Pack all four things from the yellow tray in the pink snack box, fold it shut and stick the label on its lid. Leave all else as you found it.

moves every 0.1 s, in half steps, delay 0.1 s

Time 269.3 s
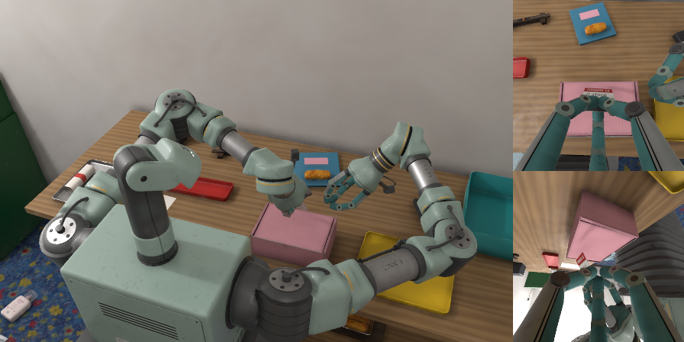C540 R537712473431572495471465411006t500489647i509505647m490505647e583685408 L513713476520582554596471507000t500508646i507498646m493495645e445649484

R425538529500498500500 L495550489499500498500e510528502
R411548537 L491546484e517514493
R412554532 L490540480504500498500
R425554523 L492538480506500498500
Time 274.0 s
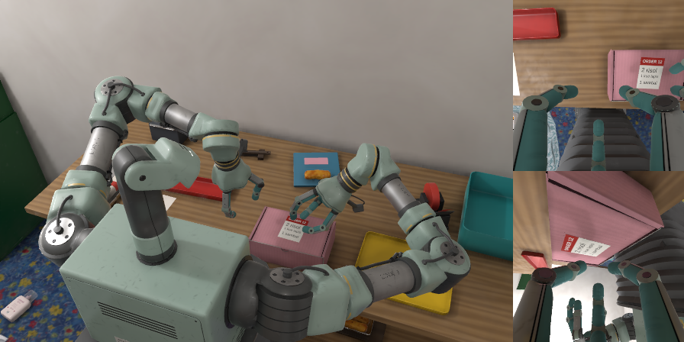C540 R519720465431572494471466411043t500468647i525514646m475514647e583695404 L476709475508598519598489515069t500543646i537478647m464479647e409644494

R589432439m494504500 L469472509
R573442450 L479480507
R554456463 L488490503
R528474478
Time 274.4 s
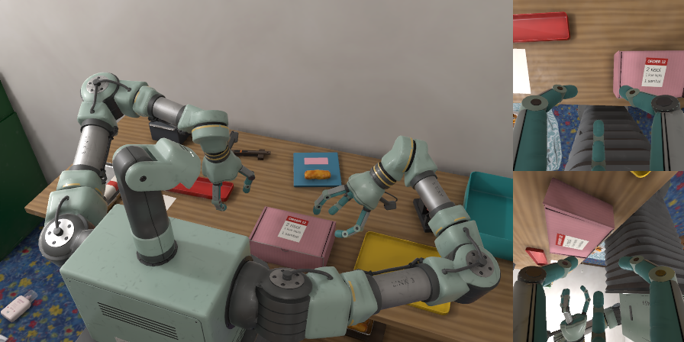C540 R535708455431572495471466411069t500457647i537521646m463521646e589686392 L471704477508598519598489515070t500543646i537478647m463479647e402641494

R513488490
hold
hold
hold
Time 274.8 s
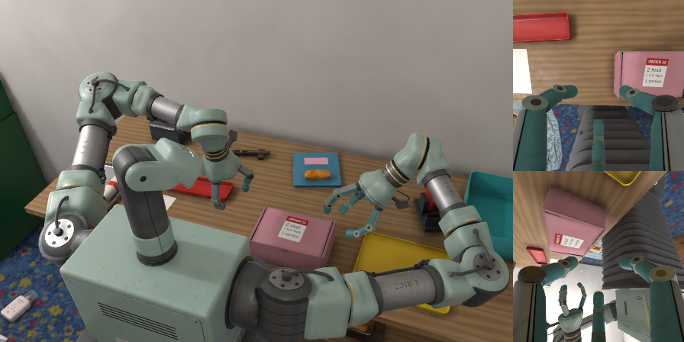C540 R539705452431572494472465411069t500457647i537521646m463521646e590683389 L471704477508598519598489515070t500543646i537478647m463479647e402641494

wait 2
R495498498
R494498500
hold
R496496500
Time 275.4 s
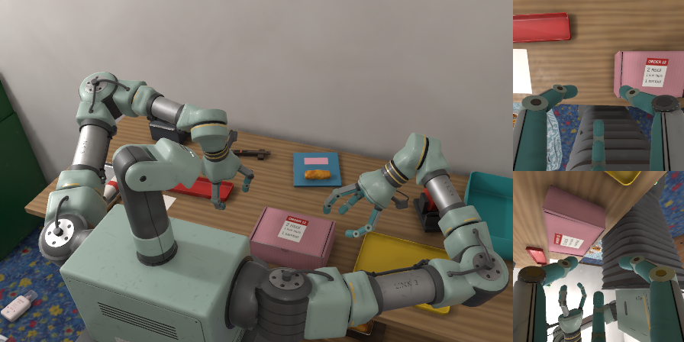C540 R539705452431572494472465411069t500457647i537521646m463521646e590684389 L471704477508598519598489515070t500543646i537478647m463479647e402641494

hold
hold
hold
hold
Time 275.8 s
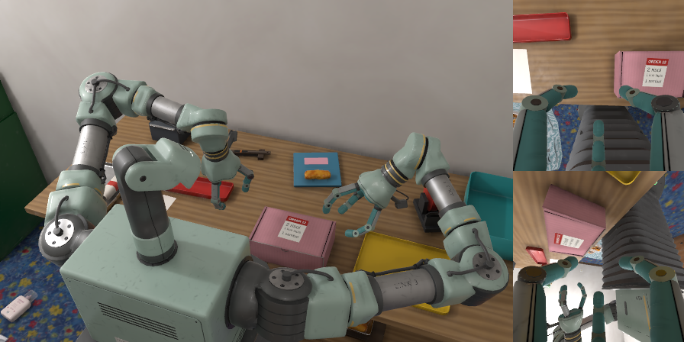C540 R539705452431572494472465411069t500457647i537521646m463521646e590684389 L471704477508598519598489515070t500543646i537478647m463479647e402641494

hold
hold
hold
hold
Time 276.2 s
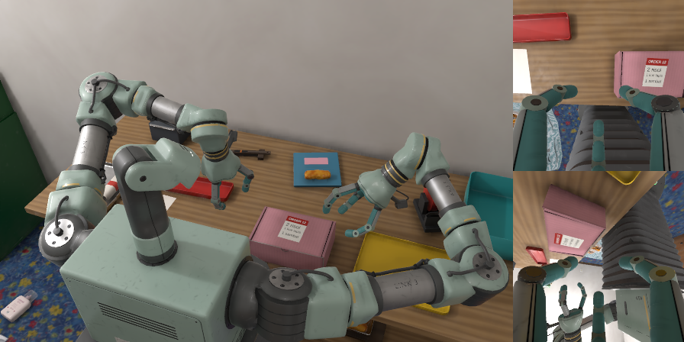C540 R539705452431572494472465411069t500457647i537521646m463521646e590684389 L471704477508598519598489515070t500543646i537478647m463479647e402641494

done
